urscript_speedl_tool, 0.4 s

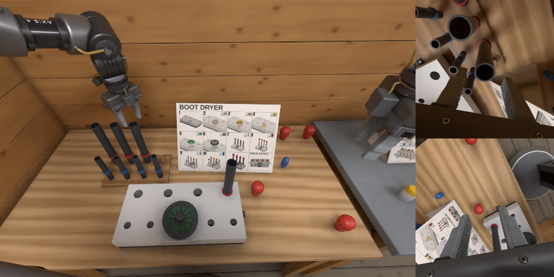R 317 270 238, 0 100 1, -28 1 -96, 40. L -277 426 501, 0 100 0, 60 0 80, 50. Base. Camera 696, 0 73 69, 100 0 0

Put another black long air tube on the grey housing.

speedl(in_tool([0.000, 0.000, 0.000, 0.00, 0.00, 0.00]), a=5) # right
rq_move(161) # right
speedl(in_tool([0.002, 0.001, 0.010, 0.00, 0.00, 0.00]), a=5) # left
rq_move(139) # left
set_base([0.000, 0.000, 0.000])
